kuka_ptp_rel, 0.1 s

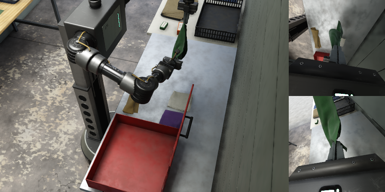R joints 78 14 -104 100 -17 -4 -102, 465 141 266, 1 85 -52, 100 -3 -4, 2. L joints 129 52 -117 116 -71 29 67, 463 310 435, 1 -24 -97, 100 3 0, 2. Torso joints 939. Base. Camera 798 -1168 1545, -25 59 -77, 93 36 -3

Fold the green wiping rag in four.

R: PTP_REL {A1 -2.46, A2 0.26, A3 0.39, A4 -0.78, A5 3.17, A6 0.71, A7 -2.47}
R: GRIP(3.2)
L: PTP_REL {A1 0.56, A2 -0.66, A3 0.56, A4 0.21, A5 -0.08, A6 0.69, A7 1.09}
L: GRIP(2.6)
